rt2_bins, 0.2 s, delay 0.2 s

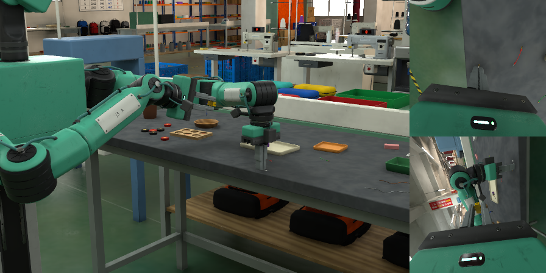R 468 333 202, 16 95 -27, -4 -26 -96, 16. L 553 459 12, 0 0 -100, 16 99 0, 1. Camera 1402 -721 458, -65 72 -24, 74 67 -1

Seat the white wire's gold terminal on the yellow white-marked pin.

0 128 128 128 128 128 128 254 128 129 140 127 128 131 255
